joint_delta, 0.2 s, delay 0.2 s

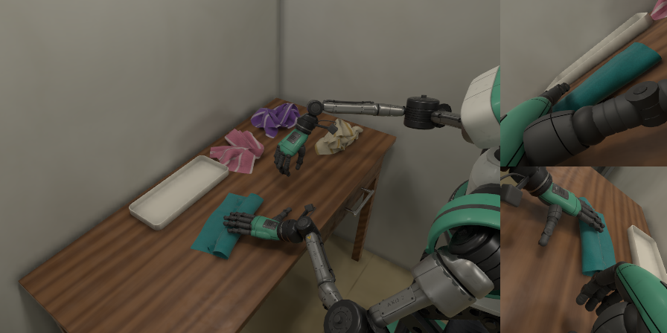R joints 79 32 -69 65 96 -66 -47, 620 -112 863, 0 -1 -100, 31 95 -1, 32, tips 15 23 124, 21 70 125, 4 71 125, -12 71 122, -27 72 109. L joints 44 33 -63 92 -16 -60 81, 620 136 755, 44 7 -89, -88 -14 -45, 96, tips 122 -2 32, 26 -144 97, 4 -153 102, -18 -145 98, -40 -123 85. Torso joints 221. Base. Camera 132 814 1708, 46 -64 -62, -83 -56 -4

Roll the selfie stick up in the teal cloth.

R500500500500500500500501t500500500i500501500m500501500r500500500l500501500 L500496500489497507503500t500501499i500501501m500501500r500500500l500501501
